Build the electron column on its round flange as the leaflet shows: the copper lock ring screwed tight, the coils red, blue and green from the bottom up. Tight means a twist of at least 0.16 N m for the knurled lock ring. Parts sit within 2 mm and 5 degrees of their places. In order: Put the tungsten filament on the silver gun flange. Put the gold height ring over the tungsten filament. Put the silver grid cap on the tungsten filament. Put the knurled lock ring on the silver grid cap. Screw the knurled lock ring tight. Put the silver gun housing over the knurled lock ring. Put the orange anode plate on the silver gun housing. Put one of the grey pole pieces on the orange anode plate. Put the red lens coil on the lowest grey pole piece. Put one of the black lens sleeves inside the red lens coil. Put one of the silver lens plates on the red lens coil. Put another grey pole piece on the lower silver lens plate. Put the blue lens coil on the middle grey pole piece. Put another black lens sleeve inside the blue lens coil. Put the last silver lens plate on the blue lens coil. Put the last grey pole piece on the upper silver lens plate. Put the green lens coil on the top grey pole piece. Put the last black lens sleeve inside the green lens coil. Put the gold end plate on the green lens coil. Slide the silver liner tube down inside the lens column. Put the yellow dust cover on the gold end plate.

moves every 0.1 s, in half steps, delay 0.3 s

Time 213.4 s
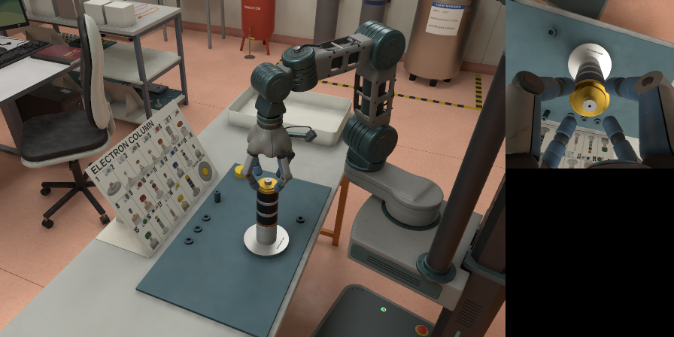C536 R511661459500600500420500441059t500461657i539500657m500539658r461500657e575588491

R483496576
R478520592
R477538599
R479548599
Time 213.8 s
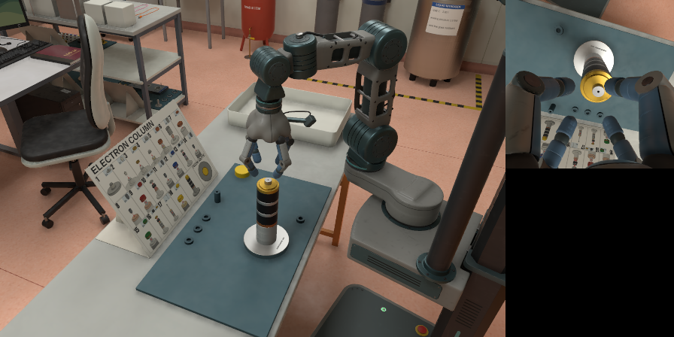C536 R509654466500600500420500441058t500461657i539500657m500539658r461500657e576588493

R478552597
R479556594
R478560592
R478564590
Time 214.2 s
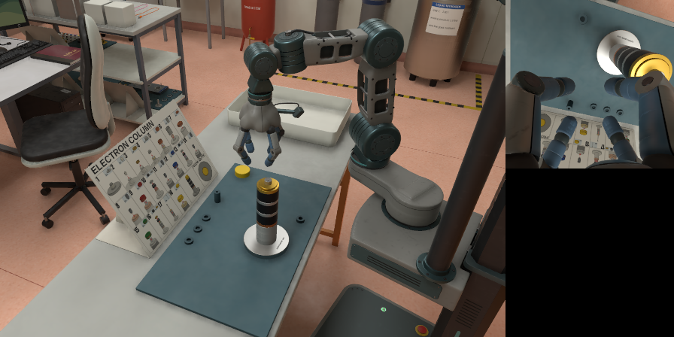C536 R505662486500600499420500441058t500461657i539500657m500539658r461500657e575589497

R478564590
R478566590
R479566587
R479568587
